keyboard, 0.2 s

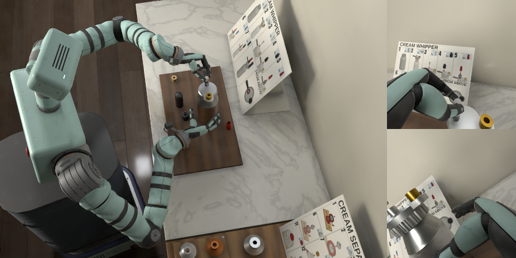R 6 1332 795, 24 10 97, 97 0 -24, 81, tips 13 -11 103, 18 90 104, 4 90 106. L 12 1211 869, 47 71 -52, -74 0 -67, 2, tips 13 -29 104, 13 -49 106, 5 -37 54. Base. Camera 1469, -2 88 48, 100 3 0

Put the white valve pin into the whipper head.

L> x2
